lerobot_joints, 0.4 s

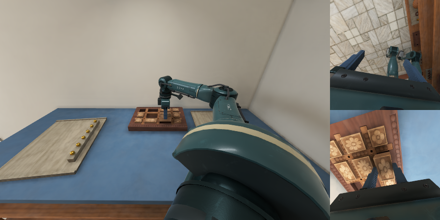R joints 80 82 -79 76 -91 91 140, 405 -589 85, 0 1 -100, -54 84 1, 42. L joints 89 77 -74 137 101 -101 61, 300 280 148, 1 1 -100, 0 -100 -1, 110. Torso joints 298. Base. Head -57 30. Camera 78 -76 471, 47 -73 -50, -84 -54 0
{"right_j1.pos": 80.4, "right_j2.pos": 82.4, "right_j3.pos": -78.8, "right_j4.pos": 75.5, "right_j5.pos": -91.3, "right_j6.pos": 91.5, "right_j7.pos": 140.5, "right_grip.pos": 38, "left_j1.pos": 89.3, "left_j2.pos": 76.9, "left_j3.pos": -73.9, "left_j4.pos": 137.1, "left_j5.pos": 100.7, "left_j6.pos": -100.7, "left_j7.pos": 61.1, "left_grip.pos": 100, "t1.pos": 297.6, "forward.pos": 0.0, "left.pos": 0.0, "turn_left.pos": 0.0, "pan.pos": -57.2, "tilt.pos": 29.9}

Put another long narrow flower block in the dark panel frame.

{"right_j1.pos": 79.7, "right_j2.pos": 82.5, "right_j3.pos": -79.1, "right_j4.pos": 75.6, "right_j5.pos": -91.2, "right_j6.pos": 90.5, "right_j7.pos": 140.4, "right_grip.pos": 30, "left_j1.pos": 89.3, "left_j2.pos": 76.9, "left_j3.pos": -73.9, "left_j4.pos": 137.1, "left_j5.pos": 100.7, "left_j6.pos": -100.7, "left_j7.pos": 61.1, "left_grip.pos": 100, "t1.pos": 297.5, "forward.pos": 0.0, "left.pos": 0.0, "turn_left.pos": 0.0, "pan.pos": -57.0, "tilt.pos": 29.8}
